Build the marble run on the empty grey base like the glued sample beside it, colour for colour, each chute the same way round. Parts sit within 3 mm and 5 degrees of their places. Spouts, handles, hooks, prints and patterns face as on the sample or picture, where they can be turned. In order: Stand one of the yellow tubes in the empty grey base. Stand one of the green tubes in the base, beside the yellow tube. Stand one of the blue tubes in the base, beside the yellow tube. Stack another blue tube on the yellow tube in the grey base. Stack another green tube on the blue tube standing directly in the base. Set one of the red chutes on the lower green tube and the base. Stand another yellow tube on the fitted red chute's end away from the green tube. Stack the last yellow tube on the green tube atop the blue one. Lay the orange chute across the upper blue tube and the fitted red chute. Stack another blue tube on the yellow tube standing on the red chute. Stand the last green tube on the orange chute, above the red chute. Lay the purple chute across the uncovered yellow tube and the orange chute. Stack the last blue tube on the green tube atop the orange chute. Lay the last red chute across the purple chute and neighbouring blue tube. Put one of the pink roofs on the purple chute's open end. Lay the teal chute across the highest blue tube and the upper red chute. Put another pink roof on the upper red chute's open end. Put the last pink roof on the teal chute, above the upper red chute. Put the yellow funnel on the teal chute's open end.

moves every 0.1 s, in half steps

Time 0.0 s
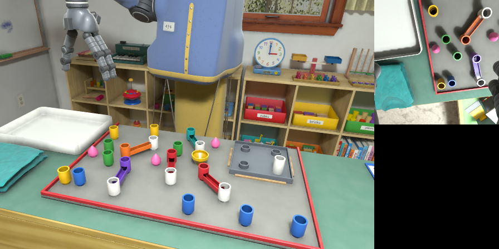C526 R424556458500600500590500456153t500408677i515590678m485590678e361439542

R504498501
B500503500
B499510500
B497521500
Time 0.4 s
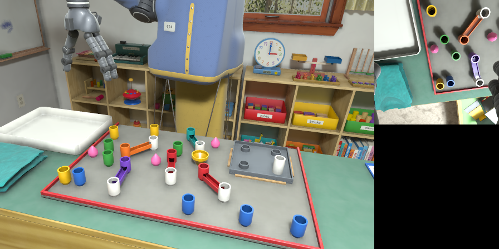C526 R426556457501600500590499456153t500408677i515590678m485590678e363439541

B496532500
B495541500
B494549500
B493556500
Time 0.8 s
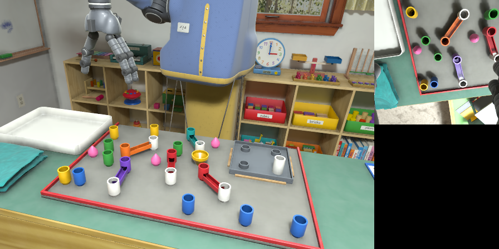C526 R444556451500600500590500456153t500408677i515590678m485590678e379439535

B492562500
B491567501
B491569501
B492569500
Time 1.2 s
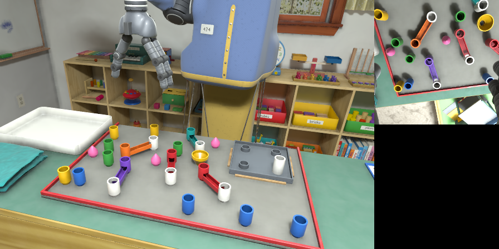C526 R472556442500600500590500456153t500408677i515590678m485590678e405439527

B492568500
B492566501
B492561501
B493554500
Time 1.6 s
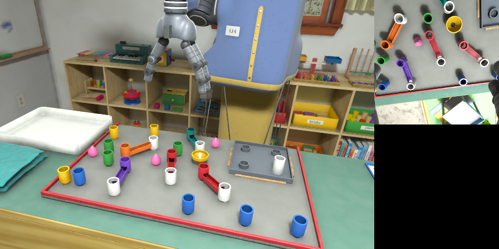C526 R497556433500600500590500456153t500408677i515590678m485590678e431439518

B494546500
B495537500
R499498502 B497528500
B498518500
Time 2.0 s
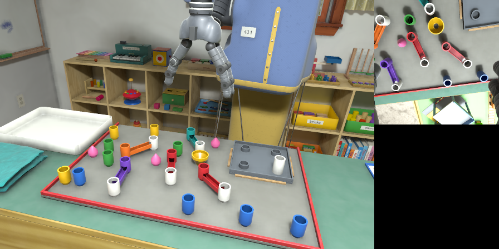C526 R511556428500600500590500456153t500408677i515590678m485590678e446439513

hold
hold
hold
hold
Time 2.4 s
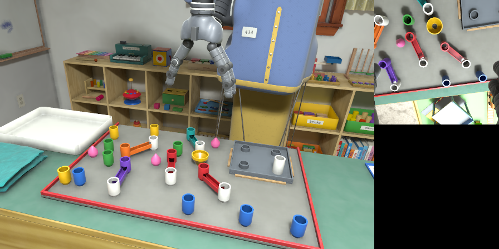C526 R511556428501600500590500456153t500408677i515590678m485590678e448439512

hold
hold
hold
hold
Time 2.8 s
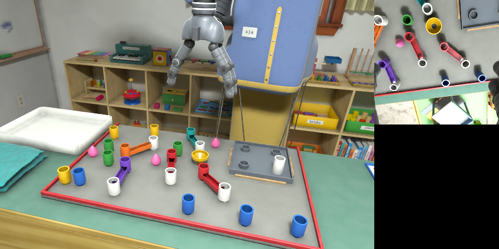C526 R512556428500600500590500456153t500408677i515590678m485590678e448439512

R504498499t500501500i500499500m500499500
R513494488500496494500t500509500i500491500m500491500
R524492474500490487500t500512500i500488500m500488500
R530490464500482477500t500511500i500489500m500489500
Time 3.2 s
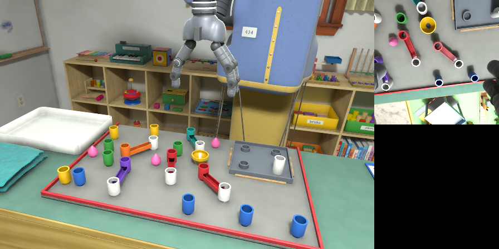C526 R515555424507600501592494461139t500418677i515580679m485580679e448440511

R534490457499474466500t500509499i500490499m500490499
R535490453499472460500t500507500i500489500m500489500
R536490451500470458500t500506500i500489500m500489500e474554484
R536492451500470458500t500506500i500489500m500489500
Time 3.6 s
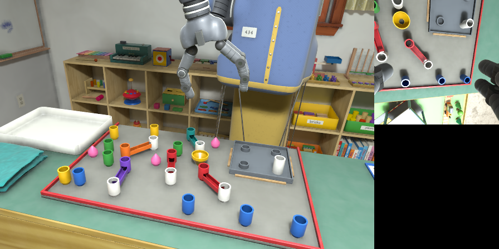C526 R522553414534594505593468480118t500427677i515567678m485567678e443450508

R538492452500470458500t500507500i500489500m500489500
R538492452500470458500t500507500i500489500m500489500
R537490454499472460500t500508500i500489500m500489500
R533492459500480470500t500508500i500489500m500489500
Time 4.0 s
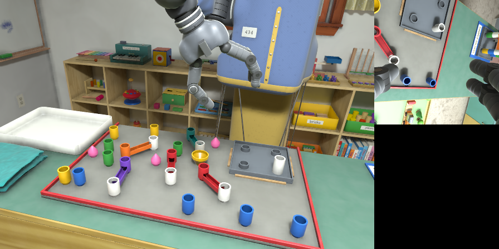C526 R530551404557581515582442499096t500436677i515554678m485554678e442461501

R530494468500488481500t500509500i500488500m500488500
R520494484500494489500t500509500i500488500m500488500
R508496496t500509500i500488500m500488500
Rt500509500i500488500m500488500
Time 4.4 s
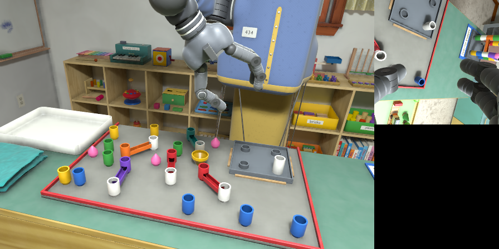C526 R533550401562577518578437502072t500446677i515541678m485541678e445465496

Rt500511500i500495500m500495500
Rt500511500i500495500m500495500
Rt500512500
R506498500t500501499
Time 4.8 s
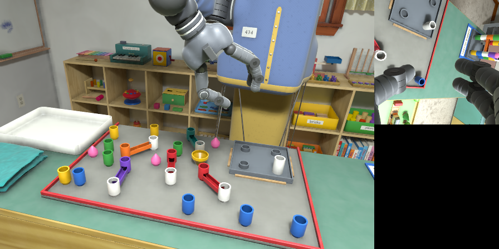C526 R533551401562577518578437502053t500459677i515535678m485535678e444465496

R508496501t500507498i500492498m500492498
Rt500505500i500499500m500499500
Rt500509499i500495499m500495499
Rt500499501i500503501m500503501
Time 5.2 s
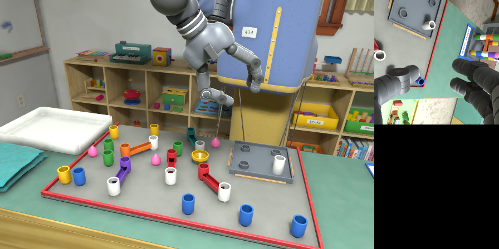C526 R533550401562577518578437502043t500466676i515531678m485531678e445465496

Rt500501500
R501496504
R492488512t500501500
R474488525499500502500
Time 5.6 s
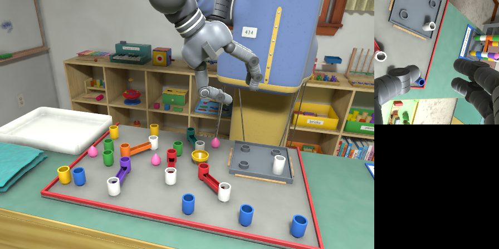C526 R532549402562577518578437502046t500465676i515533678m485533678e444464497

R451502542499500504500e472484539
R435522558497500508500
R426534565496498511500
R426540565497498516500
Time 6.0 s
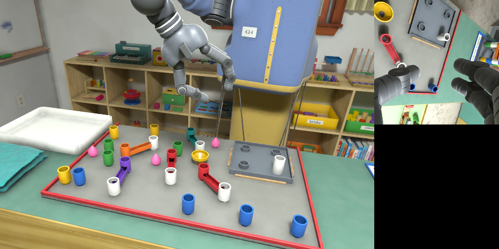C526 R517555414557581516581442504046t500465676i515533678m485533678e436462508

R426542565496498518500
R426544565495498520500e473482552
R426542565495498520500e475482555
R426542565496498518500e475486553
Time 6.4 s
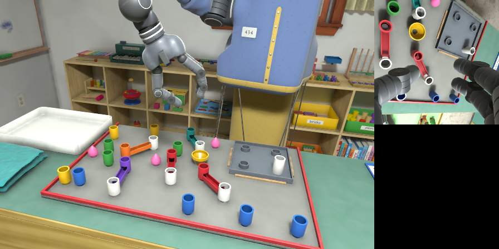C526 R501565428546588513588453506046t500465676i515533678m485533678e429459521

R424542567496498518500e473492554
R424542567496500518500e473494554
R426542565495500520500e469506553
R428542566495498520500e458532553
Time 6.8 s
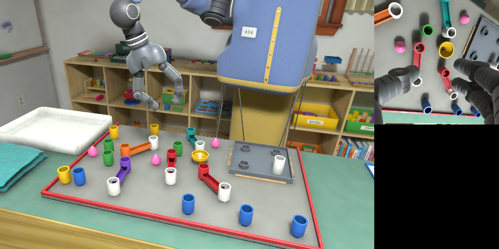C526 R486573441537592510592463508046t500465676i515533678m485533678e422458533

R426542565496498518500e459534556
R426544565496498518500e459542558
R426542565495498520500e458546560
R426542565495498520500e464536560
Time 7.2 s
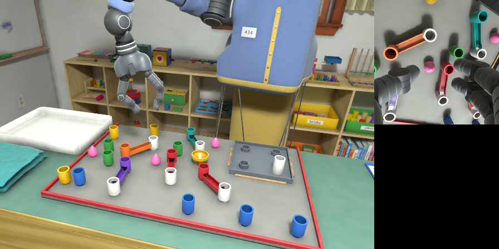C526 R468584456523597506597476511046t500465676i515533678m485533678e413467547

R426542565496498518500e473522560
R428544566496498518500e476520564
R426544567495500520500e477522566
R426542567495500520500e477526566
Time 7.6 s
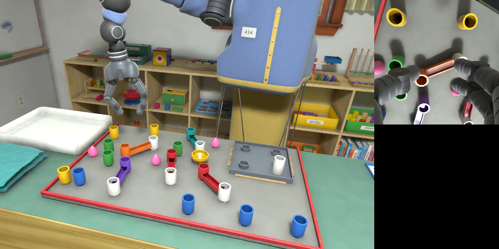C526 R453593468513599503598487512046t500465676i515533678m485533678e407471561

R426542565496498518500e476530568
R428546562497498516500e474546569
R435550560497500514500e472568569
R444552550e477564560
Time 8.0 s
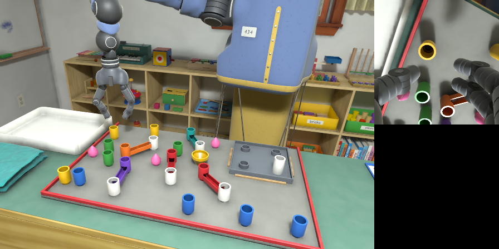C526 R436605483501600500599499513046t500465676i515533678m485533678e402480576

R466548531499500504500e488540534
R487536512e495524509
R501518504
hold
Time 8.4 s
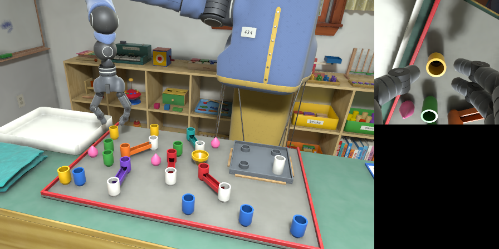C526 R433612486501600500599499513046t500465676i515533678m485533678e400486580

R502498501499500502500
R502496501
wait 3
R502496501
hold
R502496501
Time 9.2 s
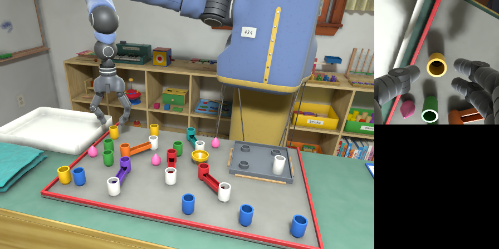C526 R432612486500600500599500513046t500465676i515533678m485533678e400486580

hold
hold
R503512499t500504501i500494500m500494500
R503526499e494532494
R503536499t500505500e491546497
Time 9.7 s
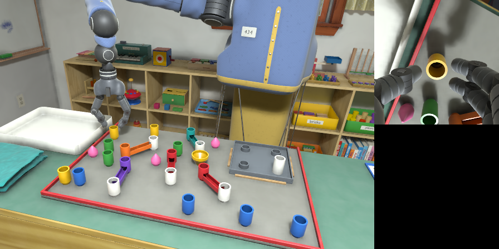C526 R433616485500600500599500513038t500468677i515529678m485529678e400488579

R502536501t500506500i500494500m500494500
R502528501t500506500i500494500m500494500
R502514501t500506500i500494500m500494500
R502504501t500506500i500494500m500494500
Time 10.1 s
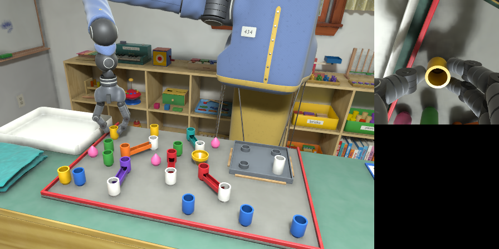C526 R432621485500600500599500513026t500474677i515523678m485523678e399493578

Rt500501500i500494500m500498500
Rt500510496i500493497m500493497
Rt500520492i500486494m500486494
Rt500528488i500481492m500480492
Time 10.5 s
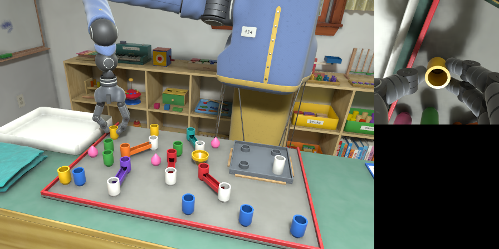C526 R432622485500600500599500513023t500476676i515521678m485521678e399494578

Ri500481492
R504486501
R504468501t500525489i500480493
R522452497
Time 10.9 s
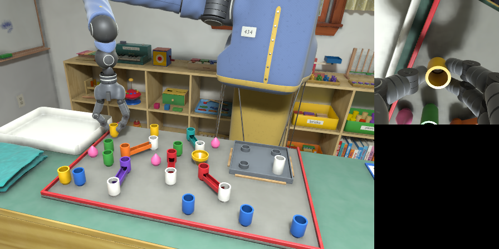C526 R432619485500600500599500513022t500477676i515521678m485521678e399493579

R553446493
R583452487e509470461
R603468485e511474444
R612482484e514478431
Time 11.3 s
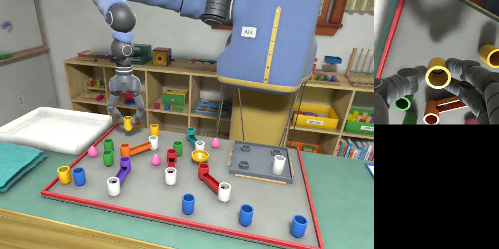C526 R450610483499600500599501513022t500477676i515521678m485521678e401487572

R613490484501500498500e516484425
R614490483e519484420
R615492485e523488417
R616492483e526488412
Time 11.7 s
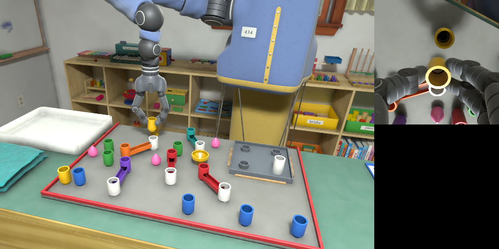C526 R474608479499600500599501513022t500477676i515521678m485521678e406482553

R616492483501500496500e531488411
R616492483e536486409
R615492485e541490406
R613490484e545492408
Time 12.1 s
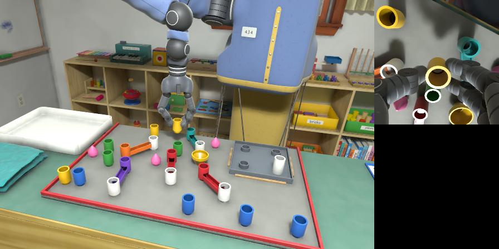C526 R498607475500600500599500513022t500477676i515521678m485521678e414478531

R613490484499500497500e551494410
R613492484e555494409
R613492484e562494407
R615492485e566498409
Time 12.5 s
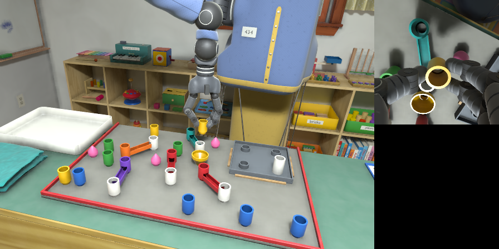C526 R521606471501600500599499512022t500477676i515521678m485521678e428476510

R615492485501500498500e573498411
R613492484e576498416
R613492484e576498421
R611498486e579502424
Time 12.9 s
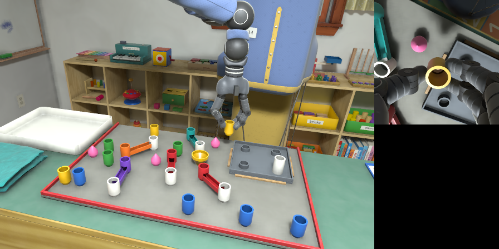C526 R545604468501600500599499512022t500477676i515521678m485521678e446474490

R606506486499500497500e579512430
R584520489e562524443
R547530493e533532465
R517528500e507528486
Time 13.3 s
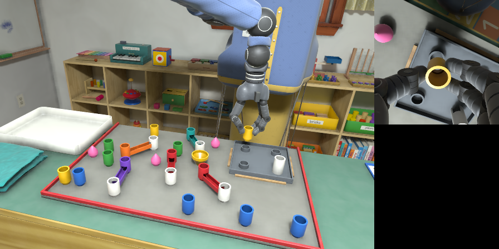C526 R559608465501600500599499512022t500477676i515521678m485521678e461477477

R504514501
hold
Ri500480492
hold
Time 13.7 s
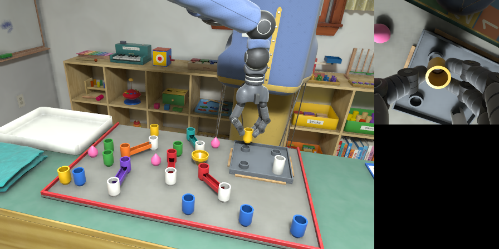C526 R559610465502600500599498512022t500477676i515521678m485521678e461479476

hold
hold
R501500503
hold
hold
R502498501
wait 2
